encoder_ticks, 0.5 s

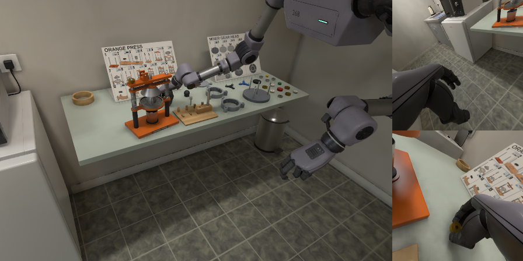R joints -2 23 67 -2 -35 43, 419 -521 796, 0 0 -100, 82 -57 0, 21, tips 15 27 124, 22 62 126, 5 63 125, -11 40 63, -27 38 58. L joints -48 12 139 15 -60 5, 200 256 947, -14 -15 -98, -99 10 12, 59, tips 15 -9 124, 24 -84 125, 5 -84 126, -11 -40 66, -27 -37 60. Torso joints 690. Base. Camera 713 649 1479, -31 -75 -58, -94 35 6
2022,2310,2805,2031,1654,2537,21,15,27,124,22,62,126,5,63,125,-11,40,63,-27,38,58,1501,2182,3630,2218,1367,2104,59,15,-9,124,24,-84,125,5,-84,126,-11,-40,66,-27,-37,60,690,0,0,2048

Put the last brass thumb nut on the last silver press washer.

1986,2343,2921,2084,1577,2502,5,17,44,120,21,51,123,5,55,122,-11,40,58,-27,38,54,1501,2181,3630,2218,1366,2103,59,15,-10,124,24,-84,125,5,-84,126,-12,-41,65,-27,-37,59,690,0,0,2048
